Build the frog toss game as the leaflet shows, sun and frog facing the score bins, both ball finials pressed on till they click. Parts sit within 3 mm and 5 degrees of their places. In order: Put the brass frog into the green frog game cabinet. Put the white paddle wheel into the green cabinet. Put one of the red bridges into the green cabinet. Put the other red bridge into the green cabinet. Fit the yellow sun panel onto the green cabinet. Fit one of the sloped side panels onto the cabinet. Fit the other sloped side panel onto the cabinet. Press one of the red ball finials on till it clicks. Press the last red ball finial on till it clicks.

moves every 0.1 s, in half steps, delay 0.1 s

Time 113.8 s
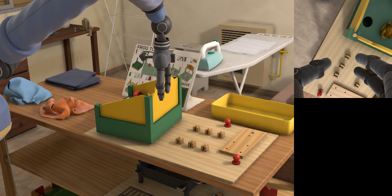C521 R512639632498600505512495599047t500465676i515534678m485534678e474511533

R597554443497456496500
R595558446497456496500
R595560446497458496500e530520536
R593562446497458496500
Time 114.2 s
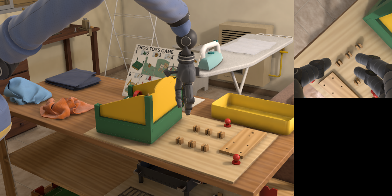C521 R533651620498600503480496598047t500465676i515534678m485534678e478513536

R593564446497458496500
R591564446497458496500
R591564446497458494500
R588564449497460494500
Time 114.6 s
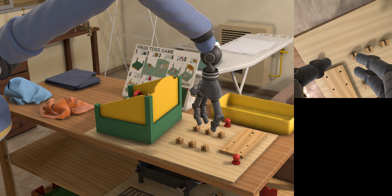C521 R553664609497600501452497588047t500465676i515534678m485534678e484518543

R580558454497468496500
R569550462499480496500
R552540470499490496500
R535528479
